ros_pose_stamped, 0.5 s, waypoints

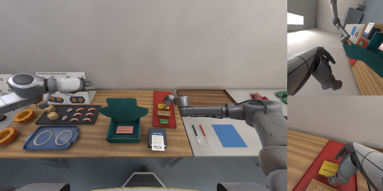R 680 -183 951, 4 41 -91, 99 -12 -1, 41, tips 12 12 134, 16 90 136, 7 47 80, -11 44 71. L 537 294 1260, 64 -26 -72, 5 95 -31, 41, tips 12 -12 134, 16 -90 136, 6 -47 80, -11 -44 72. Base. Head 0 46. Camera 136 1 1624, 69 0 -72, 0 -100 0
right_pose: {position: {x: 0.6802, y: -0.1831, z: 0.9506}, orientation: {x: -0.731, y: -0.649, z: -0.155, w: 0.141}}
right_gripper: {position: 0.0405}
right_thumb: {thumb_x: 0.0122, thumb_y: 0.0116, thumb_z: 0.1340}
right_index: {index_x: 0.0160, index_y: 0.0895, index_z: 0.1355}
right_middle: {middle_x: 0.0068, middle_y: 0.0471, middle_z: 0.0798}
right_ring: {ring_x: -0.0108, ring_y: 0.0436, ring_z: 0.0715}
left_pose: {position: {x: 0.5372, y: 0.2939, z: 1.2599}, orientation: {x: -0.031, y: 0.927, z: -0.153, w: 0.342}}
left_gripper: {position: 0.0407}
left_thumb: {thumb_x: 0.0123, thumb_y: -0.0118, thumb_z: 0.1337}
left_index: {index_x: 0.0164, index_y: -0.0901, index_z: 0.1355}
left_middle: {middle_x: 0.0064, middle_y: -0.0473, middle_z: 0.0800}
left_ring: {ring_x: -0.0106, ring_y: -0.0436, ring_z: 0.0717}
base: {forward: 0.0000, left: 0.0000, turn_left: 0.000}
head: {pan: -0.002, tilt: 0.799}

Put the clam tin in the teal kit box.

right_pose: {position: {x: 0.6777, y: -0.1886, z: 0.9272}, orientation: {x: -0.732, y: -0.649, z: -0.155, w: 0.141}}
right_gripper: {position: 0.0396}
right_thumb: {thumb_x: 0.0121, thumb_y: 0.0122, thumb_z: 0.1340}
right_index: {index_x: 0.0161, index_y: 0.0879, index_z: 0.1355}
right_middle: {middle_x: 0.0068, middle_y: 0.0468, middle_z: 0.0796}
right_ring: {ring_x: -0.0107, ring_y: 0.0436, ring_z: 0.0708}
left_pose: {position: {x: 0.5375, y: 0.2942, z: 1.2597}, orientation: {x: -0.031, y: 0.927, z: -0.153, w: 0.342}}
left_gripper: {position: 0.0415}
left_thumb: {thumb_x: 0.0123, thumb_y: -0.0109, thumb_z: 0.1336}
left_middle: {middle_x: 0.0064, middle_y: -0.0473, middle_z: 0.0799}
left_ring: {ring_x: -0.0108, ring_y: -0.0437, ring_z: 0.0720}
base: {forward: -0.0002, left: -0.0006, turn_left: -0.001}
head: {pan: -0.003, tilt: 0.798}
